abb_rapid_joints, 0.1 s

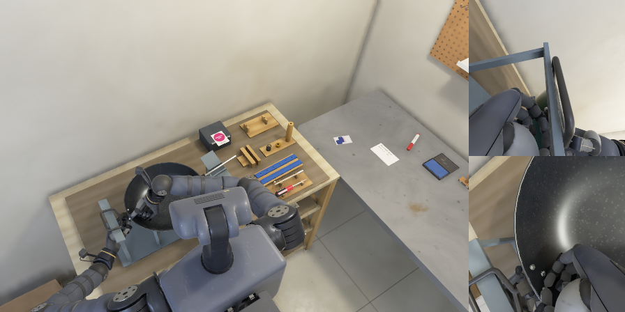R joints 52 14 -66 92 54 -73 134, 510 114 178, -10 87 -49, 43 -40 -81, 0, tips 17 36 106, 19 55 107, 7 43 74, -10 40 65, -21 39 59. L joints 45 48 -96 82 52 50 121, 513 117 176, 2 -92 38, -96 8 25, 0, tips 18 -37 106, 19 -55 108, 7 -44 67, -10 -42 60, -22 -40 54. Torso joints 774. Base. Camera -295 183 1478, 52 -34 -78, -52 -85 2
T_ROB_R: MoveAbsJ [52.2,14.3,-66.0,91.9,54.5,-72.8,133.5], vmax, fine, tool0;
T_ROB_R: g_MoveTo 0.0;
T_ROB_R: Set_thumb [17.5,35.8,105.9];
T_ROB_R: Set_index [19.0,54.6,107.3];
T_ROB_R: Set_middle [6.7,43.5,73.8];
T_ROB_R: Set_ring [-9.7,40.3,65.0];
T_ROB_R: Set_little [-21.2,39.2,58.9];
T_ROB_L: MoveAbsJ [45.2,47.7,-96.0,81.6,52.4,50.0,121.2], vmax, fine, tool0;
T_ROB_L: g_MoveTo 0.0;
T_ROB_L: Set_thumb [17.8,-37.2,106.3];
T_ROB_L: Set_index [18.8,-54.5,107.8];
T_ROB_L: Set_middle [6.7,-43.9,67.0];
T_ROB_L: Set_ring [-9.7,-41.8,60.1];
T_ROB_L: Set_little [-21.5,-40.0,54.3];
Set_torso [774.0];
Set_base [0.0,0.0,0.0];

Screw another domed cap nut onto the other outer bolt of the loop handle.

T_ROB_R: MoveAbsJ [54.6,9.0,-62.2,81.7,66.1,-83.8,143.1], vmax, fine, tool0;
T_ROB_R: Set_thumb [17.5,39.8,104.9];
T_ROB_R: Set_index [19.0,50.6,106.3];
T_ROB_R: Set_middle [6.7,43.5,70.8];
T_ROB_R: Set_ring [-9.5,40.3,62.4];
T_ROB_R: Set_little [-21.1,39.2,56.1];
T_ROB_L: MoveAbsJ [45.2,47.6,-96.0,81.6,52.4,49.9,121.3], vmax, fine, tool0;
T_ROB_L: g_MoveTo 0.1;
T_ROB_L: Set_thumb [18.3,-40.1,105.1];
T_ROB_L: Set_index [19.4,-51.4,106.7];
T_ROB_L: Set_middle [6.7,-44.0,67.2];
T_ROB_L: Set_ring [-9.7,-41.8,60.2];
T_ROB_L: Set_little [-21.3,-39.9,54.2];
